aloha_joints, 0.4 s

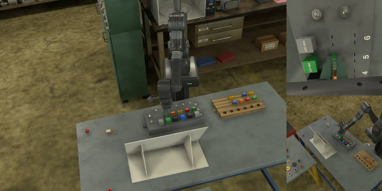R joints 6 45 82 0 54 70, 578 -124 66, 0 0 -100, -97 -24 0, 8. Torso joints 501. Base. Camera 1976 -102 1406, -76 -8 -64, -2 100 -9
[0.112, 0.777, 1.425, -0.001, 0.937, 1.216, 0.07, 0.501, 0.000, 0.000, 0.000]

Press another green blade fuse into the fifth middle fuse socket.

[0.113, 0.773, 1.426, 0.001, 0.943, 1.214, 0.18, 0.501, 0.000, 0.000, 0.000]
